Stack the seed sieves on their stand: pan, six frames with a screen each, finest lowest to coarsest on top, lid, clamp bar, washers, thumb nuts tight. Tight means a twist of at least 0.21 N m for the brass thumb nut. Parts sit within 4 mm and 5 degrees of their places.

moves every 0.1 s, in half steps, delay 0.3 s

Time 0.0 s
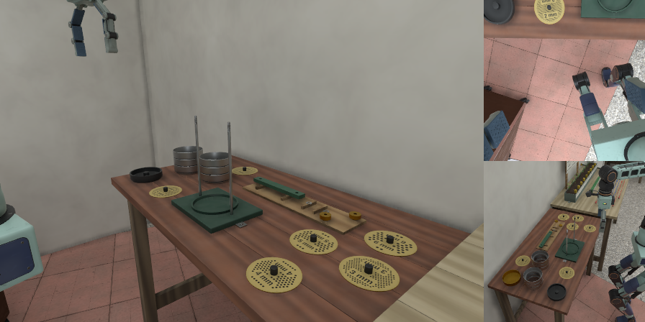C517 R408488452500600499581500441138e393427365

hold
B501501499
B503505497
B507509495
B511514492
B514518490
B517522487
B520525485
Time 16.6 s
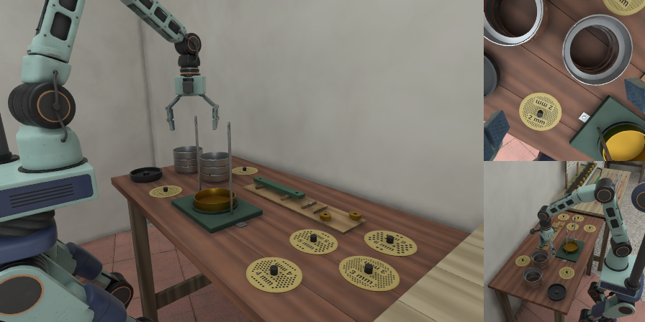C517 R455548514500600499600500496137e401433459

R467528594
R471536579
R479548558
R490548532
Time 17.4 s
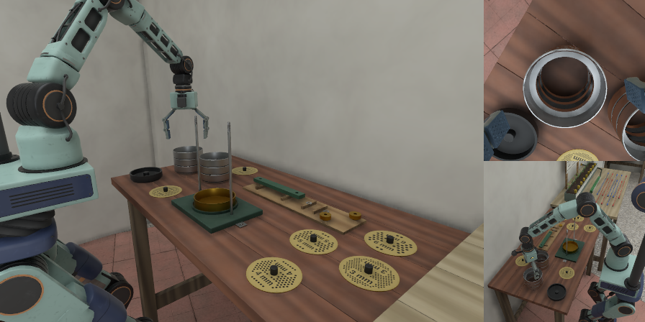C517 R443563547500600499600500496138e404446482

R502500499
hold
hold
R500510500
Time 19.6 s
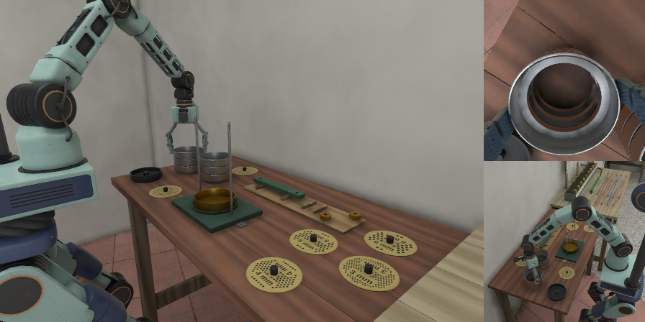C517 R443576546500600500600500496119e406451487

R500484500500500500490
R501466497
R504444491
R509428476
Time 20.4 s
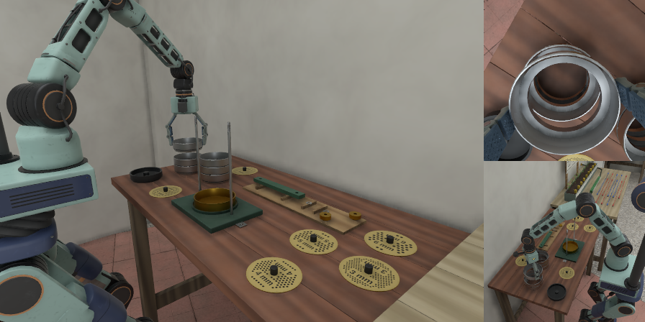C517 R444564544500600500600500496119e404445481

R527432422
R527432422
R526432425
R528430424
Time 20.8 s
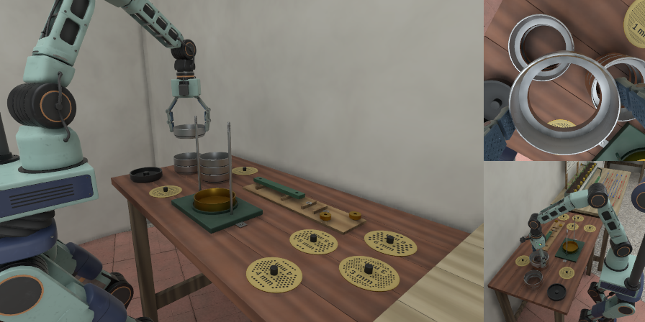C517 R450548528500600501600500496119e402436466

R527432419
R528438417
R530444415
R531450414
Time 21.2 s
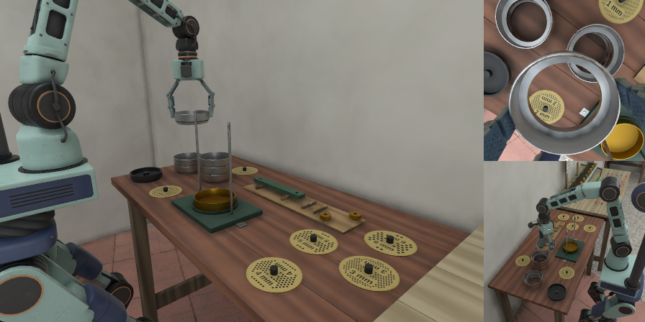C517 R456533511500600501600500496119e398430453

R533456409
R532464404
R534472403
R535482405
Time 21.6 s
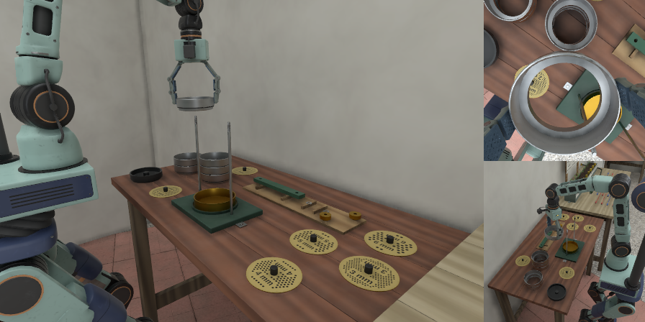C517 R463520493500600501600500497119e394428442

R536490402
R531500410
R526514425
R521534442
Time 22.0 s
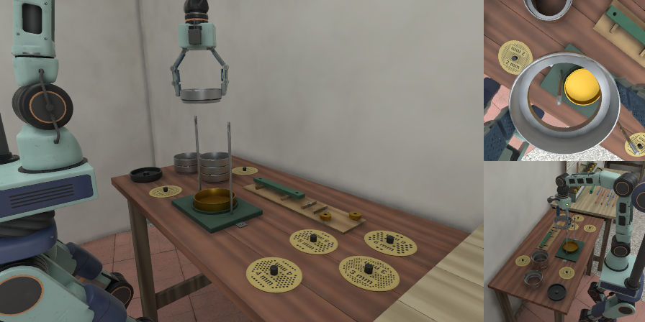C517 R471514472500600501600500497119e392427436

R514554463
R509574480
R505592492
R502602499
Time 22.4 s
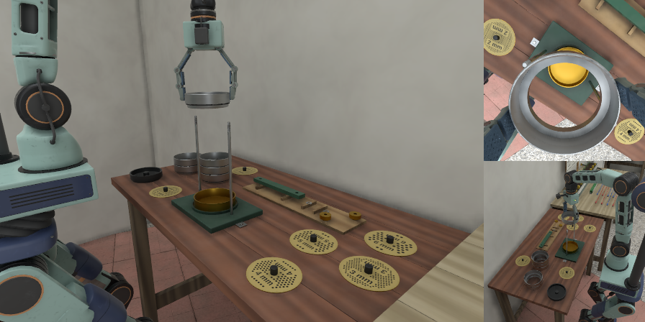C517 R477517455499600501600501496119e393427435

R500604500
R500604500e544514536
R501604502e550518539
R499602503
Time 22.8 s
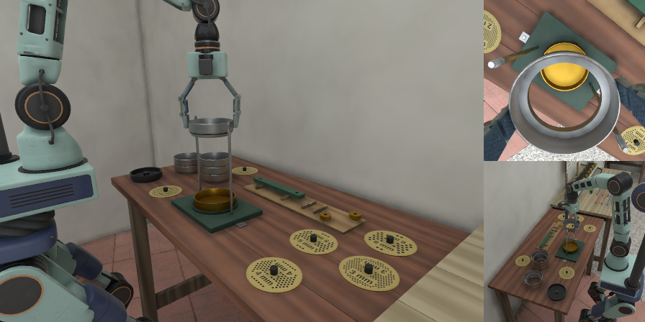C517 R478536452499600500600501496119e400429440

R500590500
R500570500
R499548503
R501524502
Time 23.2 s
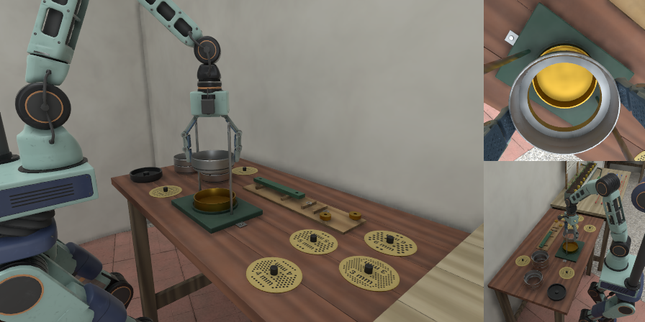C517 R478560452499600500600501496119e412433448

R500508500
hold
hold
hold
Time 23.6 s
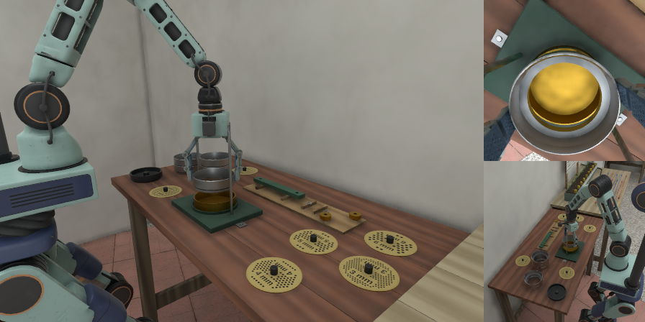C517 R479571452500600500600500496119e419436451

R500510500
R499522498
R499530498
R500532500
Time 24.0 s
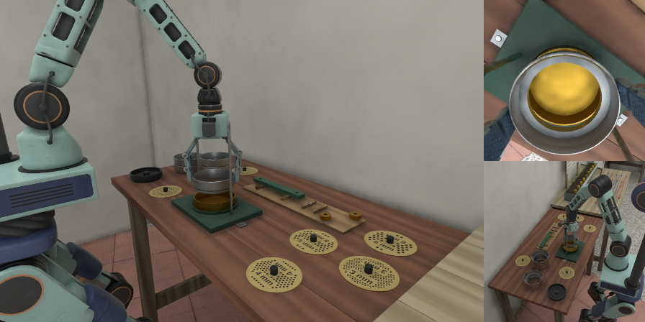C517 R478572452500600500600500496119e419436451

R500526500
R500516500
R500508500
hold
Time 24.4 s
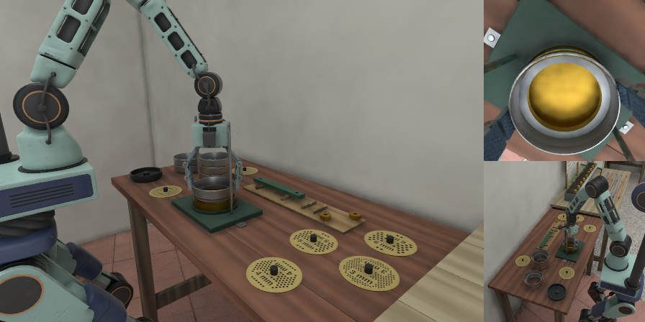C517 R478579452500600500600500496119e423439452

hold
R500500500500498500519
hold
R500500500500500500500
hold
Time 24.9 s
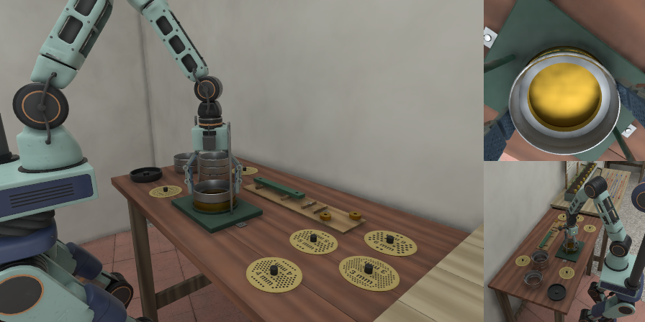C517 R478580452500600500600500496119e425440453

hold
hold
R500498500
R500486500
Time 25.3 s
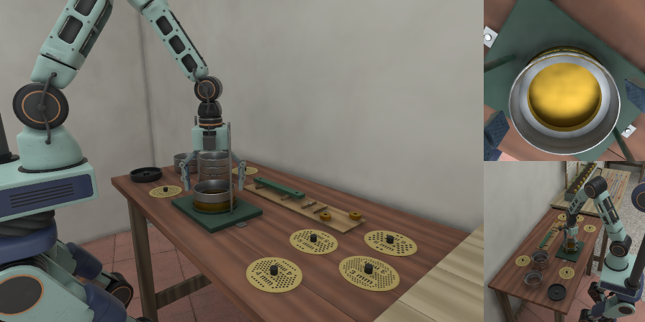C517 R478580452500600500600500497138e425440453

R500470500
R500444500
R500422500
R499404498
R499394498
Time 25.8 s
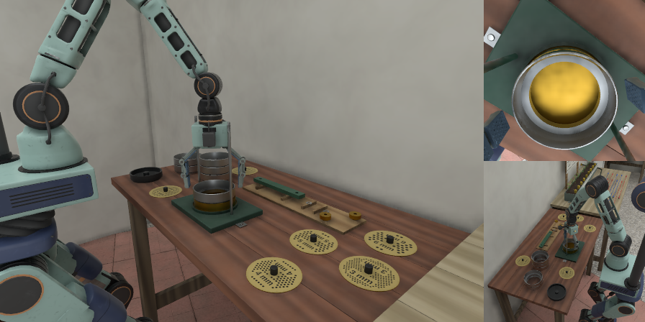C517 R478577452500600500600500497138e422438452

R500392500
R499392503
R501402509
R504410518
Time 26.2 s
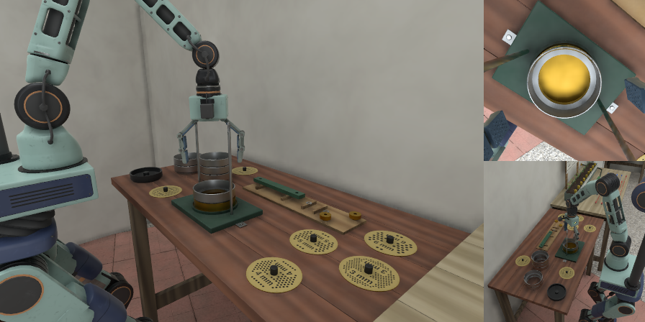C517 R478557452501600500600499497138e409432446

R509424530
R511442540
R513462555
R516476568
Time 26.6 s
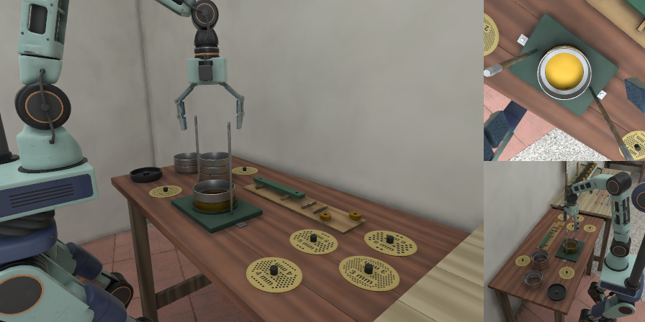C517 R479534454501600500600499497138e399428439

R521494583
R525506597
R527520603e538522561
R526528602
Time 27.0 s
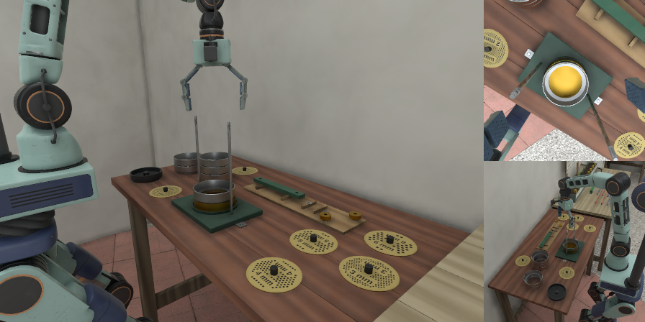C517 R481525465500600500600500497138e400429442

R526538602
R524544596
R523552594
R524556591
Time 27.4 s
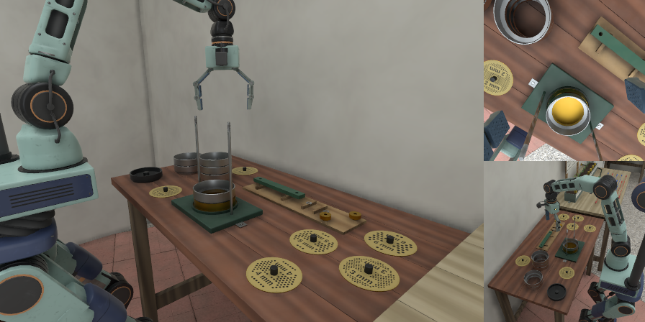C517 R487528487499600499600501497138e409433455

R523560589
R522562588
R523562587
R524562584
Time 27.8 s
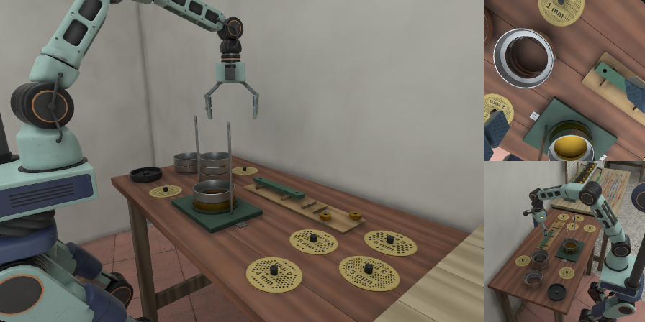C517 R491539508499600499600501497138e418443468

R522564585
R520566582
R517570565
R515570543
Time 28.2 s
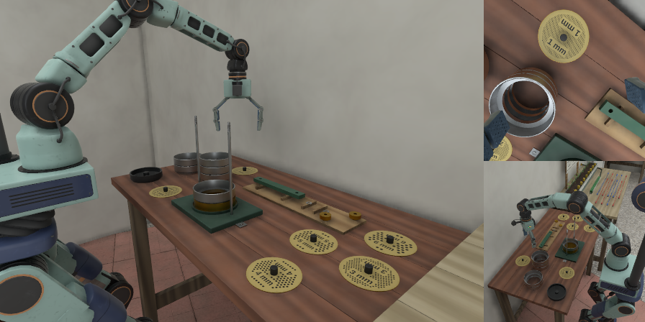C517 R496553527499600499600501497138e427456481

R509554522
R504536507
R502516499
hold
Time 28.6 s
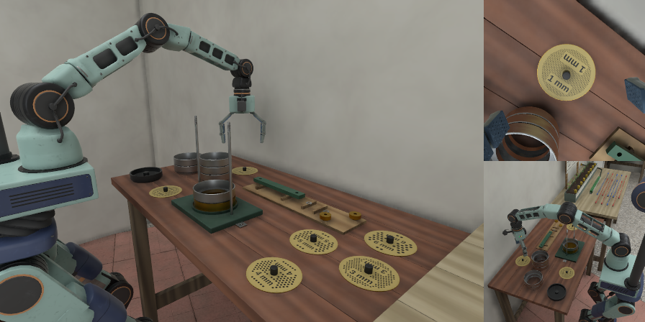C517 R499568542499600499600501497138e433472490

hold
hold
R500508500500500500460
R500516500500500500460
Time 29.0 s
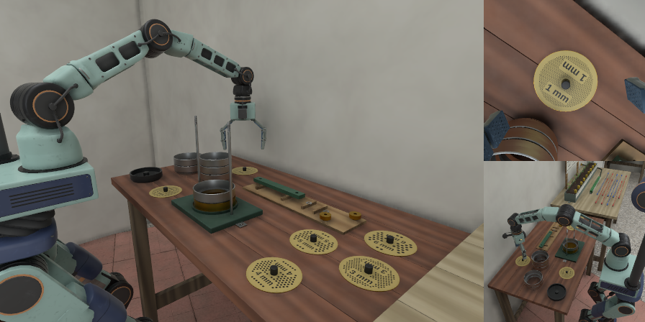C517 R499573543500600500600500497138e434474491

R502520499500500500460
R502520499500500500460
R501520497500500500460
R501522497500500500460
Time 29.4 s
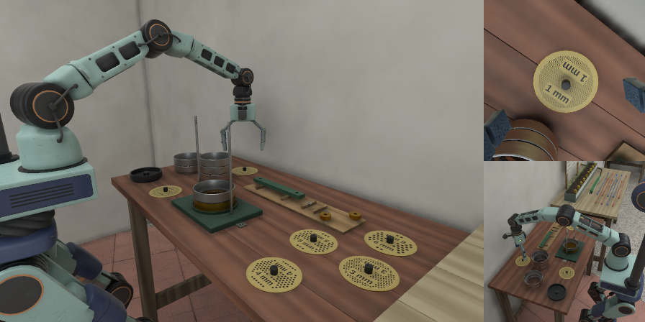C517 R499575543500600500600500497131e434475491

R502522499500500500460
R500524500500500500460
R500530500e499514510
R500538500
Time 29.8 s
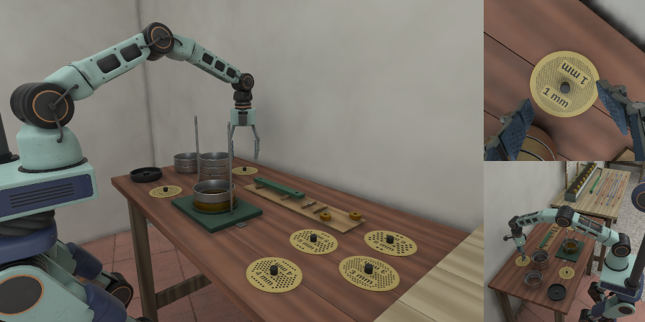C517 R500579542500600500600500497076e435477492

R501536502
R500524500
R500512500
hold
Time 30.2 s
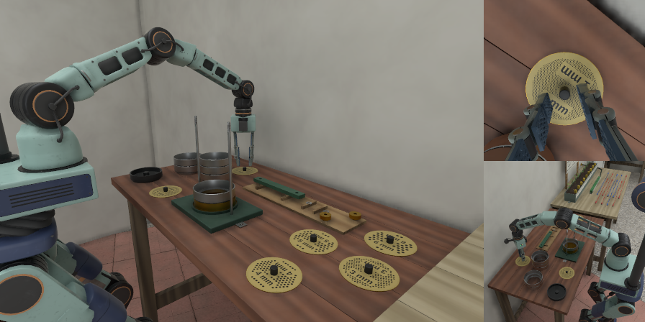C517 R500586542500600500600500497036e436480494

hold
hold
R500498500500500500464
hold
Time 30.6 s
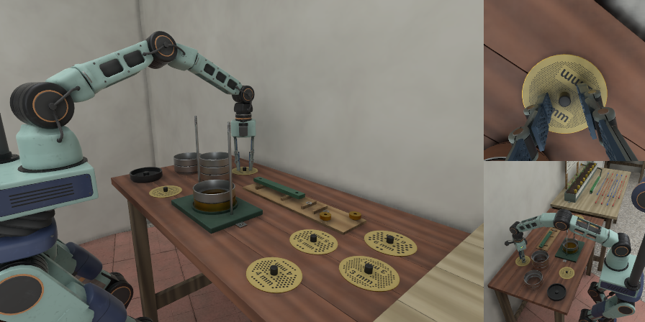C517 R500590542500600500600500497036e436482494

R500500500
hold
hold
hold
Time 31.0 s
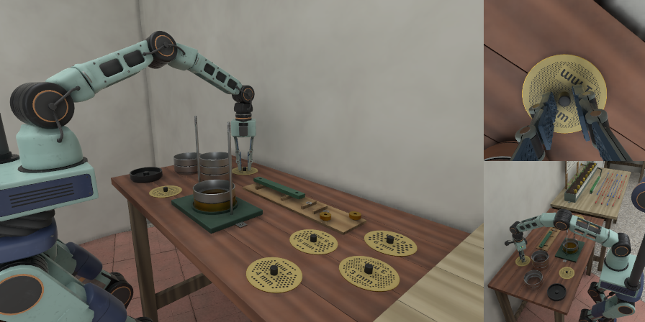C517 R500590542500600500600500497018e436482494

R498498501
R498490501
R500474500
R501450497
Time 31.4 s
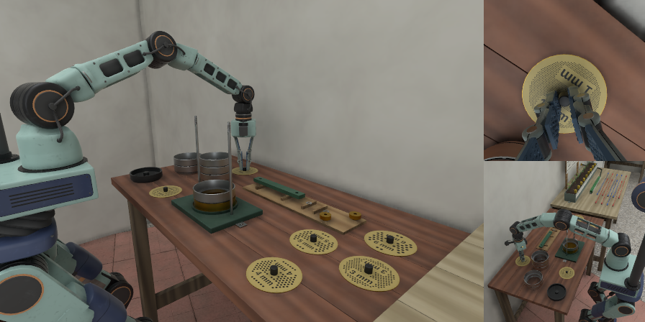C517 R500590542500600500600500497013e436482494

R499428498
R500406500
R500394500
R499390498
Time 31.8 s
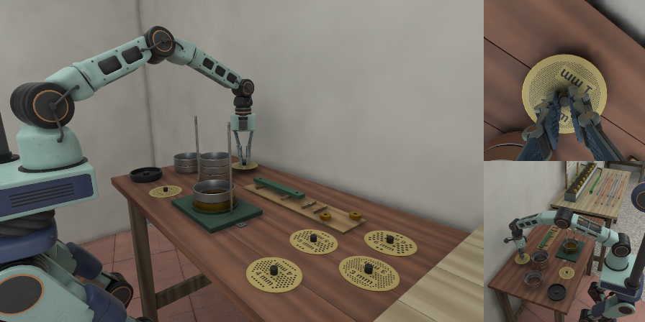C517 R500582542500600500600500497013e435479493

R499390498
R501396497
R500398496
R497406488
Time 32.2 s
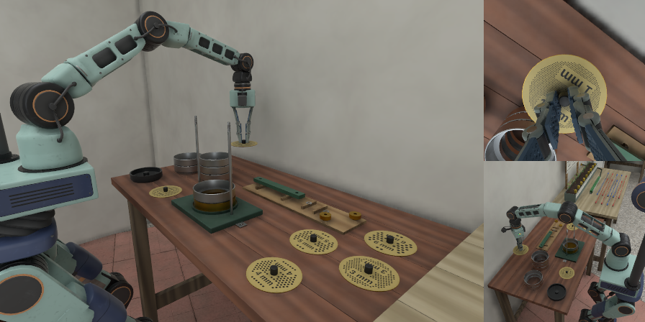C517 R500558542500600500600500497013e432469489

R495414480
R493426469
R490438461e477464479
R486448452
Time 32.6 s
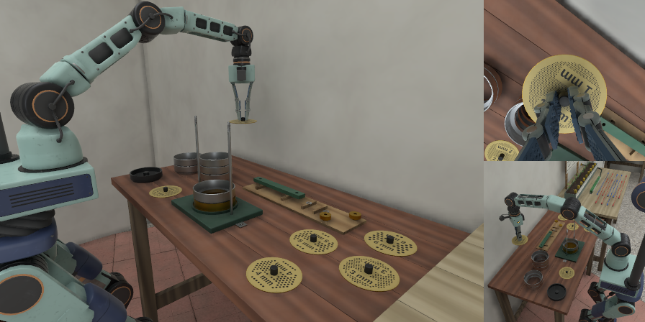C517 R499537540500600500600500497013e431464486

R485456446
R484466432
R482478426
R479486417
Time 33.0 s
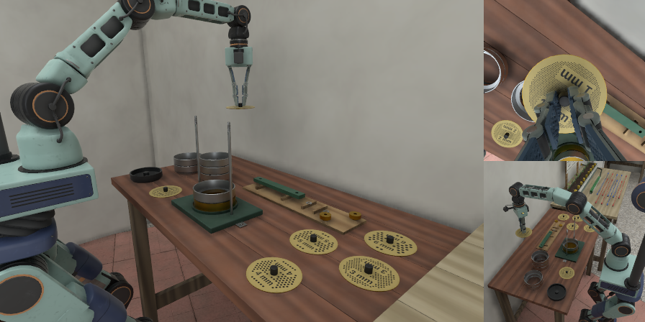C517 R497523531500600500600500497013e426455480

R476492409
R474496401
R472500395
R474500394
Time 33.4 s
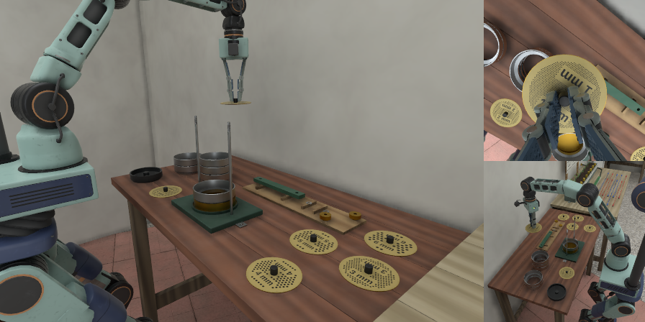C517 R493519514500600501600500497013e419443470

R473500392
R473500392
R474498394
R473498397
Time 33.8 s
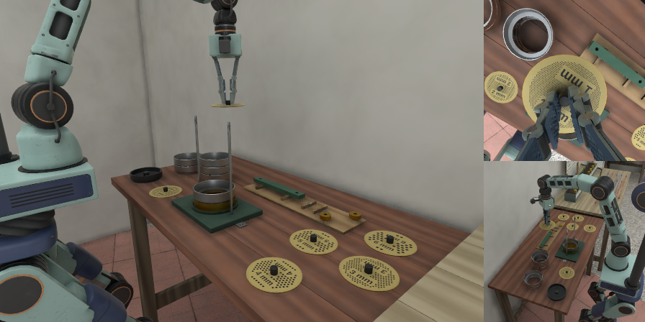C517 R488519490500600501600500497013e409434456

R474502401
R478512412
R483526431
R488548451
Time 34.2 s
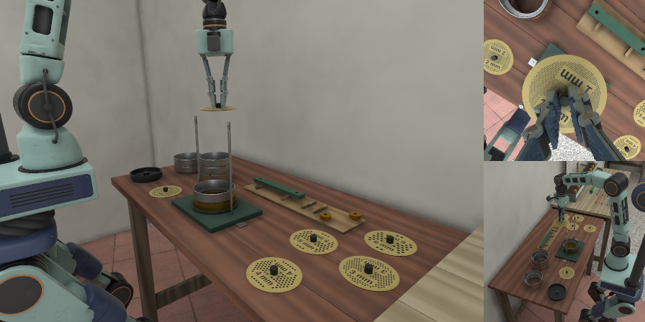C517 R482519467500600501600500497013e400429443

R493566469
R498586485
R500600496
R501606502
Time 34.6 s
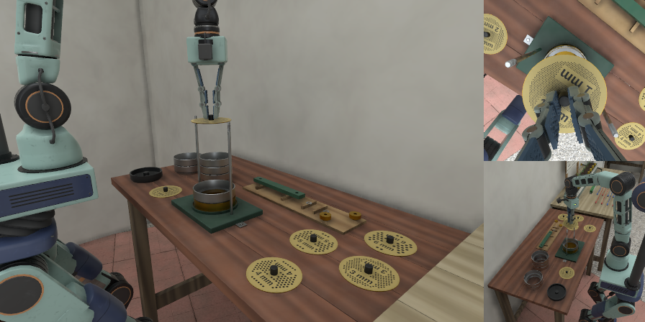C517 R479527453500600500600500497013e396427438

R501606502
R501600502e548522536
R501586502e546522532
R500562500
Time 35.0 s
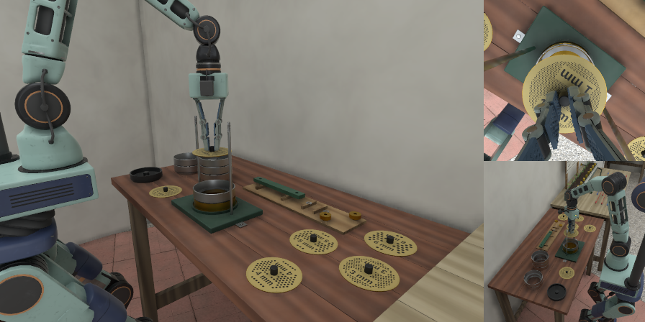C517 R478549452499600500600501497013e404430443

R500538500
R500516500
hold
hold
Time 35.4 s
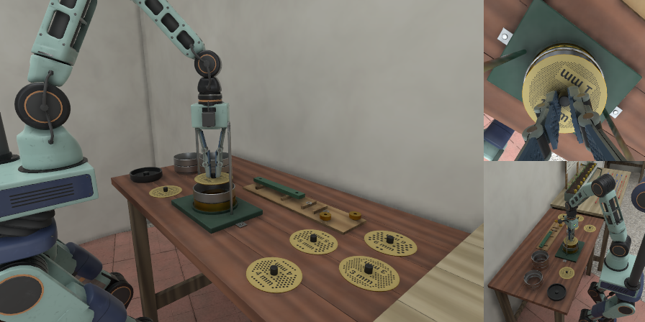C517 R478566451499600500600501497013e415434449

hold
R499510503
R499524503
R500538500
R500542500
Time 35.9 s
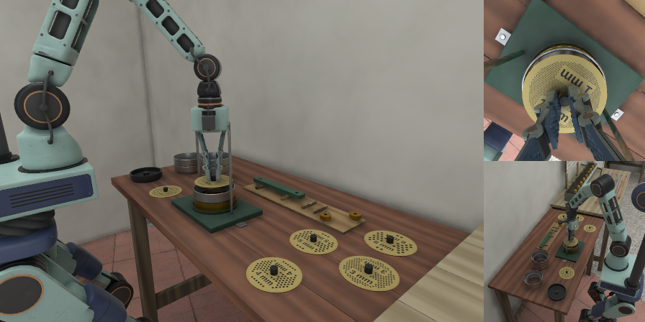C517 R478567451500600500600500497013e416435450

R500534500
R500520500
R500508500
hold
